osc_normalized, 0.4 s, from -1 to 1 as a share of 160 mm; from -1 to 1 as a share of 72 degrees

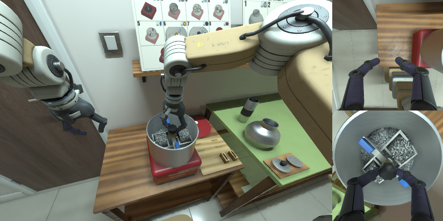R 431 -130 254, 0 0 -100, 70 71 0, 32, tips 0 -24 146, 0 24 146. L 420 164 326, 24 2 -97, 3 -100 -2, 35, tips 0 26 146, 0 -26 147. Base. Head -14 38. Camera 112 -21 615, 76 -19 -62, -24 -97 0

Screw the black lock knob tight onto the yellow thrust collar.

[-0.003, 0.002, -0.001, 0.004, -0.001, -0.429, 0.74, 0.000, 0.007, -0.003, 0.000, -0.006, -0.006, 0.001, -0.002, 0.000, 0.000, 0.000, 0.000, 0.43, 0.000, 0.000, 0.000, 0.000, 0.000, 0.000, 0.000, 0.000, 0.000, 0.000, 0.000]
